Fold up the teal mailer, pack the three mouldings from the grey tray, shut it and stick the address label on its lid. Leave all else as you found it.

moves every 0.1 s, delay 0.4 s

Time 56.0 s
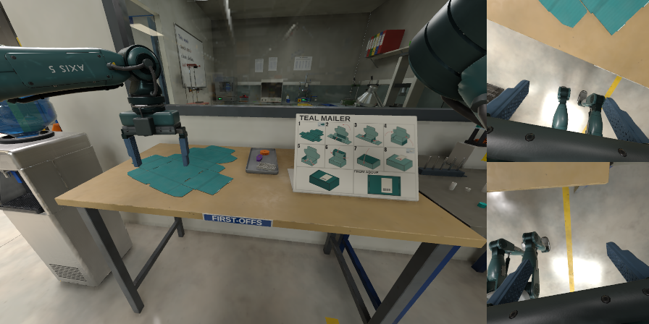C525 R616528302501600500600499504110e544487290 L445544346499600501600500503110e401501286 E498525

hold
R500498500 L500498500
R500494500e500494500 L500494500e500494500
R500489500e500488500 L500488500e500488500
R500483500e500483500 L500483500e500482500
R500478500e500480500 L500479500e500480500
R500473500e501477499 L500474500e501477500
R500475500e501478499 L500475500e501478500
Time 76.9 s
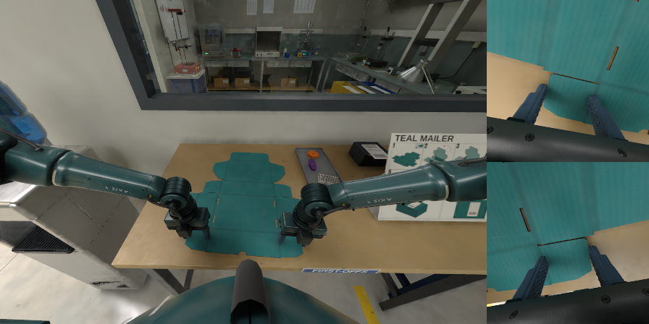C540 R534629311494600501600506496061e603540296 L460629314506600500600494496061e393536302 E502540

R508496502 L492496502e487504490
R508486512500501501500 L491486516500501499500e487500490
R504478525500503500500 L495478532500502499500e496495496
R503484539e493489506 L500484544e507494505
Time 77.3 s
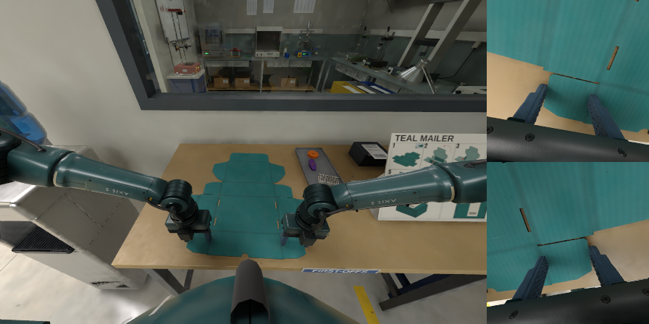C540 R535629311494600500600506497061e604540296 L461629313506600500600494497061e393536302 E502540

R503496548e486496512 L502495549
R503501552 L503501552499500500500
R503502551 L503502552
R503501552 L502502551
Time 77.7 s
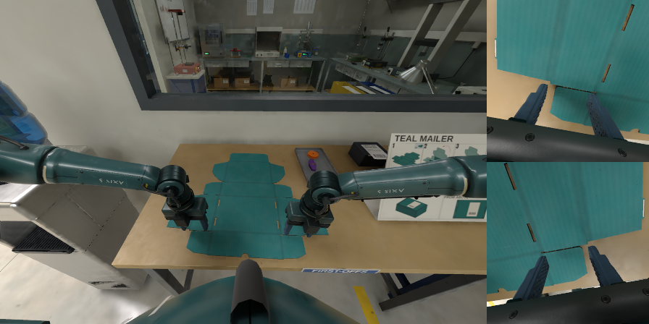C540 R537623318492600501600508495060e606537294 L458623322508600500600492495059e390536300 E502540

R503502552 L502501551
R503502552 L503501551
R503502548 L503502547
R502501529 L501502528
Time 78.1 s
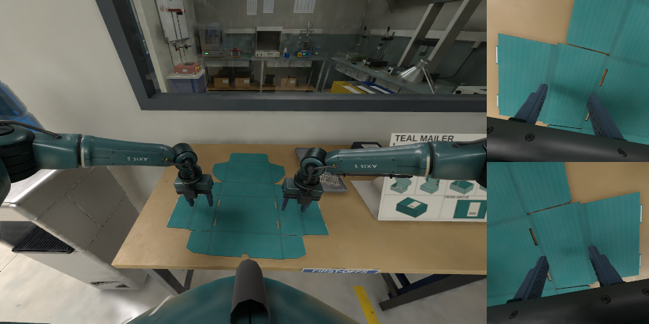C540 R538623340492600500600508495060e600537299 L459623344508600499600492495059e397537305 E502540

R501500510 L500500510501500500500
R501499501501500500500
hold
R500502500 L499502500
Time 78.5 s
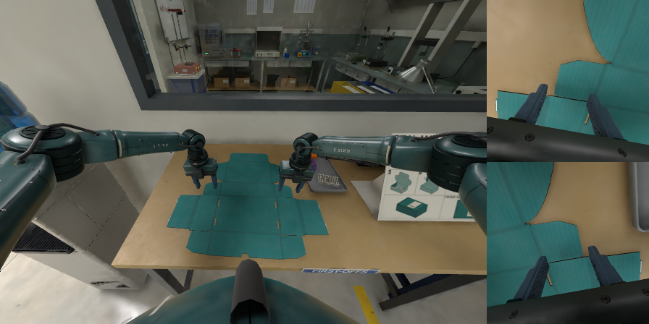C540 R539624361492600500600508495060e589542305 L460624365508600499600492495059e410542311 E502540

R501507501 L499507501
R502512501 L498513501
R503515502 L498515501
R502514502 L498514501
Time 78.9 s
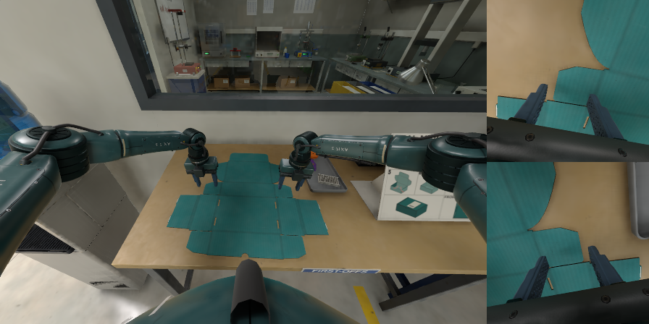C540 R539624362492600500600508495060e588543306 L460624366508600500600492495059e411543312 E502540

R501509500 L499509500
hold
hold
R496503500 L503504500
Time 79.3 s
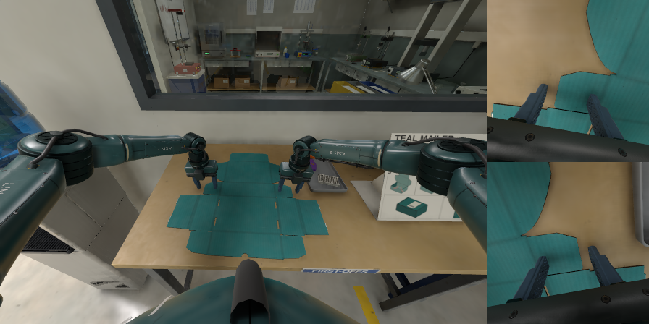C540 R540629363492600500600508495060e587545306 L460629366508600500600492495059e412545312 E502540

R493502500 L507503499
R489501500e494498503 L511501499
R488500501e493496503 L513501499
R492500500e496499502 L508500500
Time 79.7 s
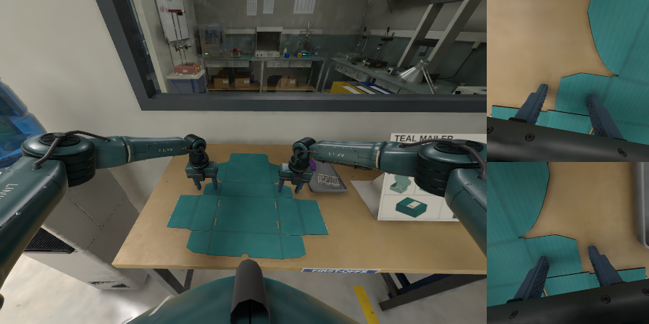C540 R540630363493600501600507495060e586546307 L460630367507600500600493495059e412546312 E502540

L504500500
hold
hold
R498500500 L503500500
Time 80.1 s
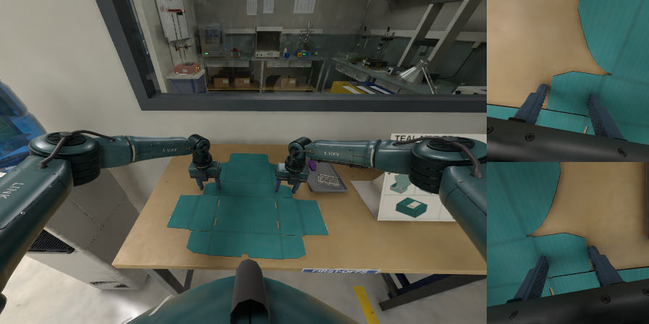C540 R537630363493600500600507495060e584546308 L463630366507600500600493495060e415546313 E502540

R497500500 L505501500
hold
R497500501
L504500499500500498500
hold
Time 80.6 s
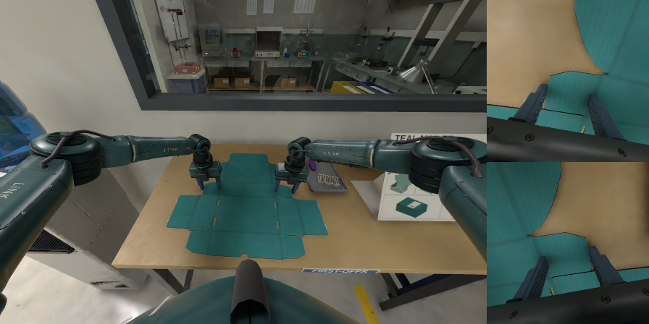C540 R536629363493600501600507495060e584545308 L463630366507600500600493495060e415546313 E502540

hold
R496496500 L506497500
R495492500 L507492499
R492484501 L509483499e500489501
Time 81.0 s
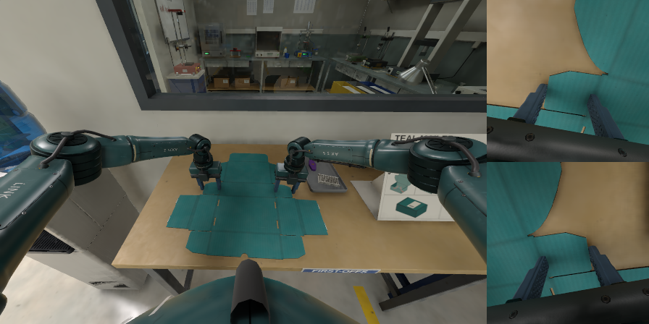C540 R536629363493600500600507495061e583545308 L463630366506600500600494496061e415546313 E502540

R491479501500499503500 L509479499500500497500e499486501
R499486500501499508500 L501486500500500492500
R508499499501500514500 L492499500499500486500
R511509499501500517500 L489509500499500482500
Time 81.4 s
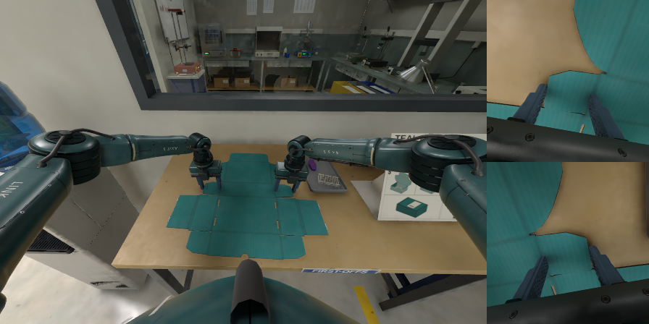C540 R536627363494600500600506495061e584544308 L463628366506600500600494496061e415546313 E502540

R507513500501500517500 L493513500499500482500
R503510501500500511500 L497510501500500489500
R501504501500500504500 L500504501
R497500500 L503500500
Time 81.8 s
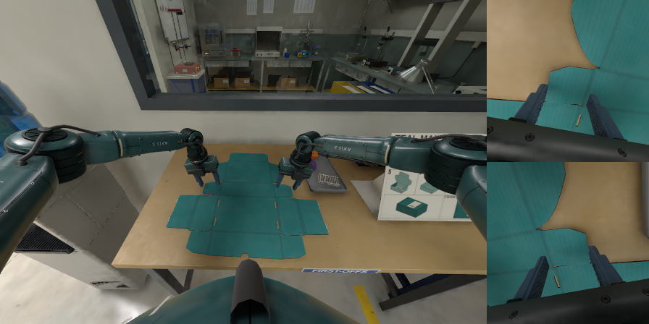C540 R537623363480598501598520496060e589543306 L462624366519598499598480496059e410543311 E502540

R494500500 L506500499
R492500500 L508500500
R492500500 L508500500
L507500500
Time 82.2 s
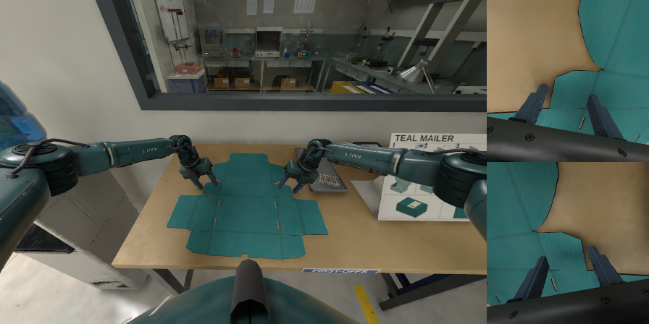C540 R538627363467595501594533496060e594549302 L461627366532595499595468496060e404549308 E502540

R495499500500500501500
hold
hold
R495498500500500504492 L505498500500500496492
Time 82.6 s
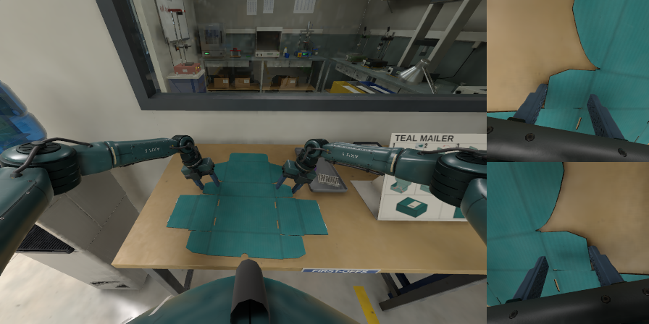C540 R536627363469595501595532496061e593549303 L463627366531595499595469496061e405549309 E502540

R495494500500500506480 L505494500500500494480
R487485500501500509500 L512485499499500491500
R479478500501499511500 L522478498499501488500
R477484500501499510500 L524484498500501490500
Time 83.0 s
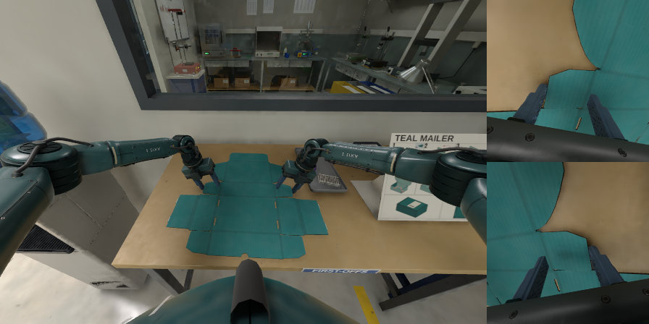C540 R537626363468595501595532495056e593549303 L463627366532595499595468496058e405549309 E502540

R492497500 L509497499
hold
L500499500500500499500
hold
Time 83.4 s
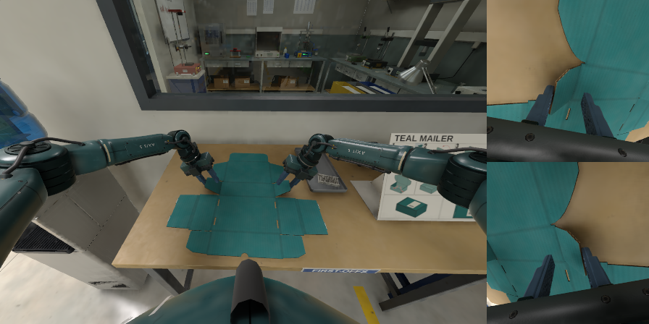C540 R533620364459591502591541496041e595548302 L466620366541591498591459496041e403548308 E502540

R498499500500500500488 L502499500500500499488
R489495501500500501500 L511494500
R479490501500500502480 L521490499500500498480
R474493501500500503500 L527493499500500498500
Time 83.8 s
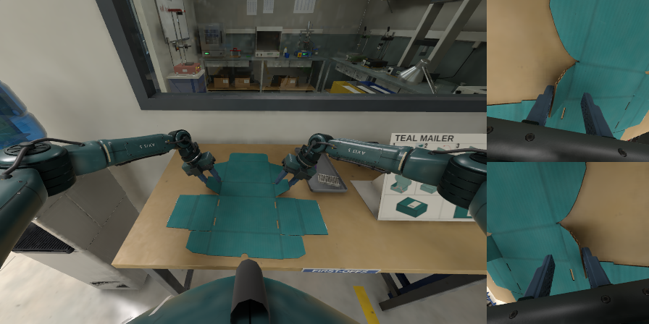C540 R532620363457590502590543496041e596549301 L467620366543590498590457496041e403549308 E502540

R473500502e486500508 L527500499500500498500
R472507502500500502500e483503509 L527507499500500498500
R473513502e481507509 L527514499
R477521501 L523522499
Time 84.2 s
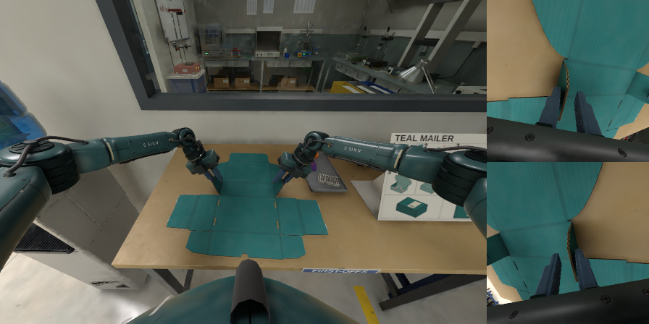C540 R526617363455589502589545496020e594548302 L473617366545589498589455496020e405548309 E502540

R483525501 L517526499
R491517501 L508520499
hold
L501504499
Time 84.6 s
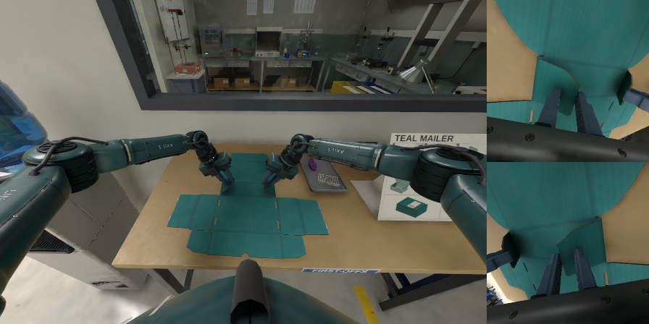C540 R515621364453588502588547496020e587550306 L485620366546589498589454496023e411550312 E502540

hold
R499503499
hold
hold
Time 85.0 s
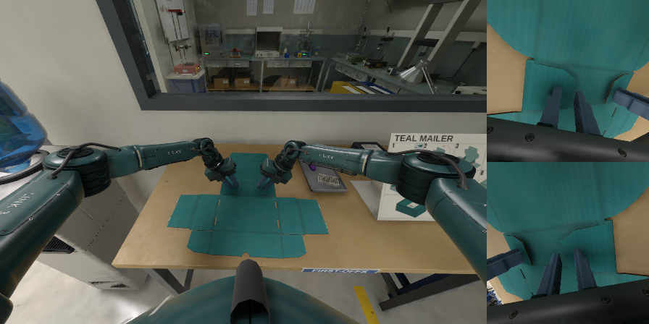C540 R512626365454589503588547496020e583553308 L488626366546589498589454496020e416554312 E502540

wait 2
R500500499500500500507 L500501499499500500507
R505486499499500497500 L495486499499500503500
R512469499499499494513 L488469500500500506513e493473502
R516458499500500493500 L484458501501500507500
R517460497500500492507 L483460499500500508508
R526474489499500491500 L473474492500500509500
R534488480499500491508 L463487484500500509508
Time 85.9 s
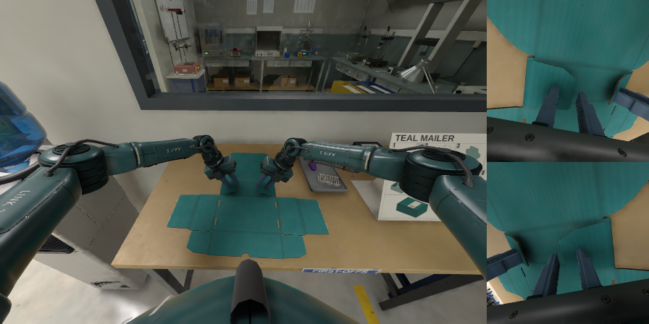C540 R513621364456590502590544496031e583551307 L486622365543590498590457496031e415552312 E502540

R541498473499500491500 L456498477500500509500
R544502470499500491508 L453502474500500509508
R545506469499500492500e531490477 L452506473500500509500e468488479
R543508469499500492503 L454507475500501508503e471490479
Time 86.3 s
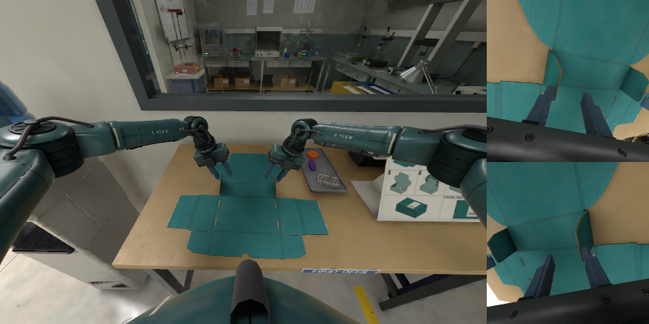C540 R523608361468595502595532496045e589540306 L476609363532595499595468496045e410540311 E502540

R541514471499500492500 L457514477500501508500e474499480
R538523474499500493500 L459523479500500507500e478504482
R534532478499499494500 L463533481500500506500
R529535482499499495500 L469535484500500506500
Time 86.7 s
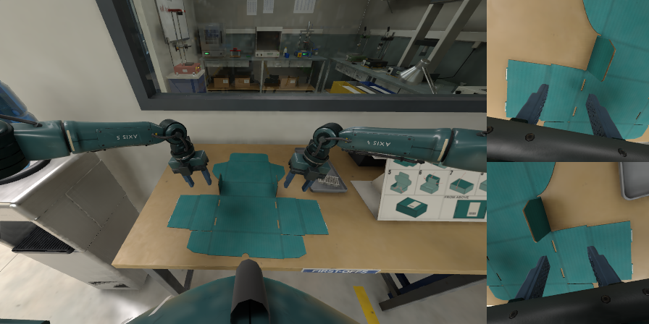C540 R542609348480598502598520496060e602534297 L456609352519598500598481496060e395534303 E502540

R517523489499500497500 L482523490
R506509496 L494508497
hold
L500500500
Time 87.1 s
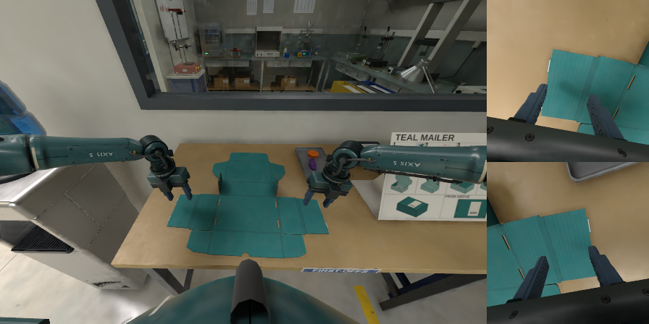C540 R558619338490600501599510496060e612535288 L439619343510600500599490495060e385535295 E502540

R500500500 L500501500
R501506500 L499506500
R502512500 L498512501
R502515500 L497515501
R502515500 L497514500
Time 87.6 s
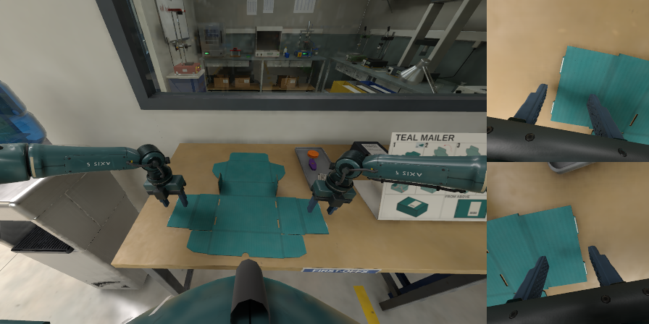C540 R561623336492600500600508496060e613538286 L436623341508600500600492495060e383537294 E502540

R502509500 L498509500
R501505500 L499505500
L499505500499500500500
R501505500500500500500
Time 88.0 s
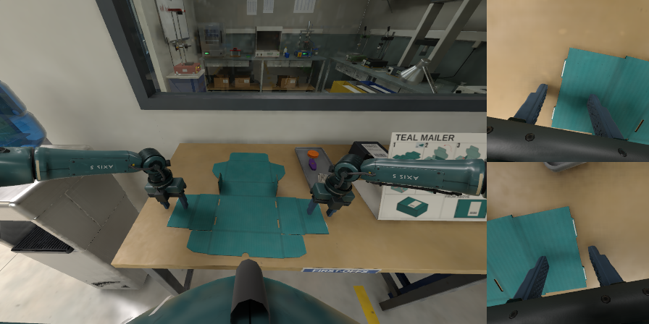C540 R562628336492600500600508496060e613539286 L436628341508600500600492495060e384539294 E502540

hold
hold
R497504500 L504504500
R492503500 L508503500
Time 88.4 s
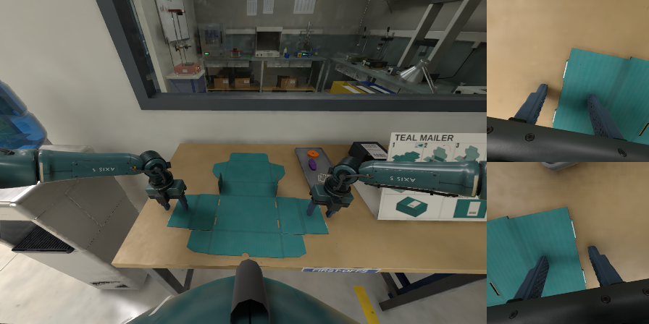C539 R562629336492600500600508496059e613540287 L435629342507600500600493495059e384539295 E502540

R488501501 L512501499
R486500501 L514500499
L509500500
R497500500
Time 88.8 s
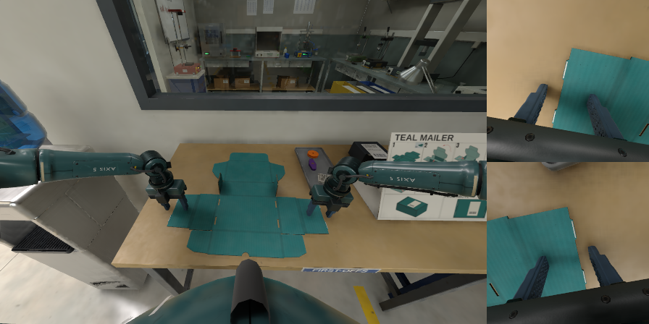C539 R562629336493600501600507496060e612540288 L435629342507600500600493496060e385539295 E502540

hold
hold
R498500500 L502501500
R497500500 L503501500
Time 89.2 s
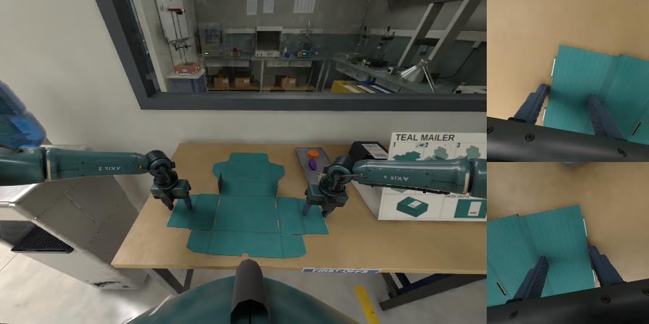C540 R558629336493600501600507496060e611540289 L439629341507600500600493496060e386539296 E502540

Re498496503
hold
hold
hold
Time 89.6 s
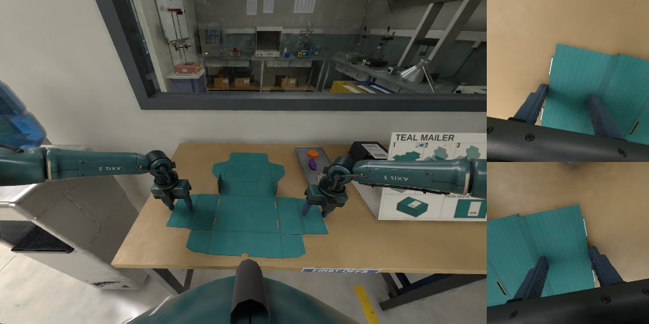C540 R557629336492600501600508496060e611540289 L440629341507600500600493496061e386539297 E502540

R496496500500500498500 L504496500500500502500
R495491500499500494500 L506491500500500505500
R493483501499500490500 L508483500501500510500
R490477501499500486500 L511476499501500514500
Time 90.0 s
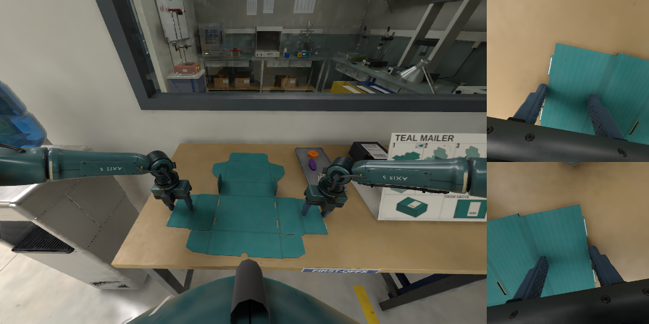C540 R557629336493600501600507496060e610539290 L440629341507600500600493496061e387540297 E502540

R487474501499499483500 L514473499501500517500
R486476501499499484500 L515476500501500516500
R490485501500500490500 L511485500500501510500
R496496501500500498500 L504496500500501502500
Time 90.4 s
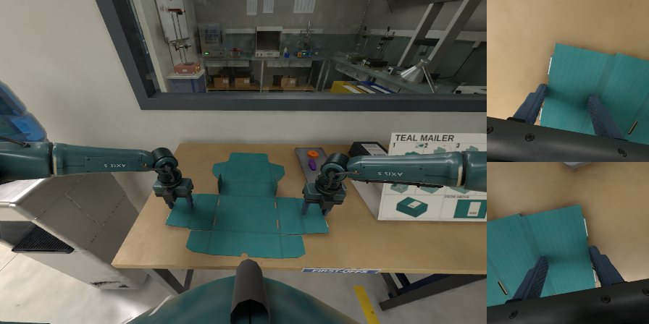C540 R557624336505600500600495495061e605535295 L441624341494600500600506496061e392535301 E502540

R504510500501500507500 L495510500500500492500
R510519499501500515500 L489519500499500485500
R513519499501500516500 L486519500499500484500
R514513500501500514500 L486514501500500486500e476508482
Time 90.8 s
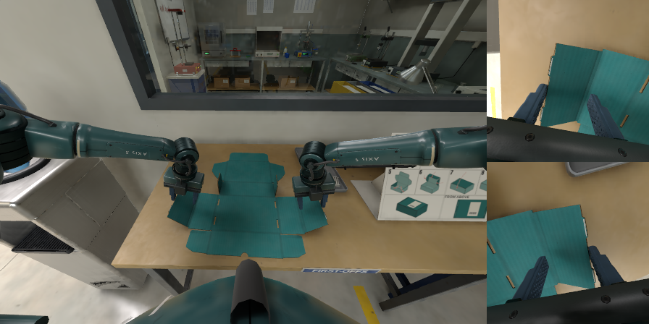C540 R552616336524597499597476496060e597531300 L445616341476597501597524496060e400530306 E502540

R513511499501500513500 L487511501500500488500
R512511499501500512500 L488511501500500489500
R509511500501500509500 L491512500500499490500
R504511500500500506500 L496511500500500493500
